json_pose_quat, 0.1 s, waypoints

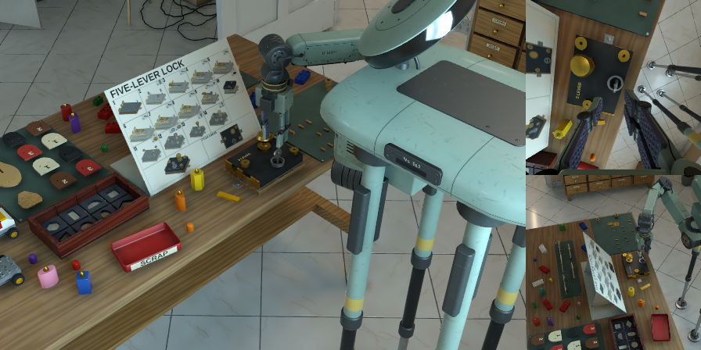R 520 -8 943, 0 0 -100, -96 -27 0, 35. Base. Camera -488 1015 1960, 56 -54 -63, -70 -71 0
{"arm": {"position": [0.520, -0.008, 0.943], "rotation": [0.001, -0.796, 0.605, 0.001], "gripper": 0.035}, "base": [0.000, 0.000, 0.000]}

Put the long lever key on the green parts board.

{"arm": {"position": [0.518, -0.021, 0.922], "rotation": [0.001, -0.717, 0.697, 0.001]}}
